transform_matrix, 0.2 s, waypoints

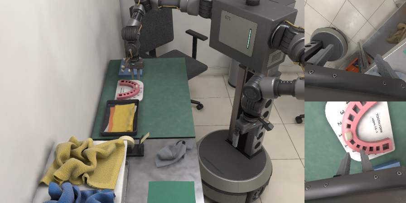R 450 -454 88, 0 0 -100, 67 -74 0, 26. L 379 328 148, 0 -1 -100, 99 -14 0, 108. Base. Camera 1190 850 1096, -42 -65 -63, -82 58 -5
right matrix: 0.744 0.668 0.000 0.450 0.668 -0.744 0.002 -0.454 0.001 -0.001 -1.000 0.088; gripper: 0.026
left matrix: 0.143 0.990 -0.005 0.379 0.990 -0.143 -0.007 0.328 -0.007 -0.004 -1.000 0.148; gripper: 0.108
base: 0.000 0.000 0.000

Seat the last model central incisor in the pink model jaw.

right matrix: 0.720 0.694 0.000 0.422 0.694 -0.720 0.002 -0.490 0.001 -0.001 -1.000 0.088
left matrix: 0.143 0.990 -0.004 0.379 0.990 -0.143 -0.006 0.328 -0.007 -0.003 -1.000 0.148
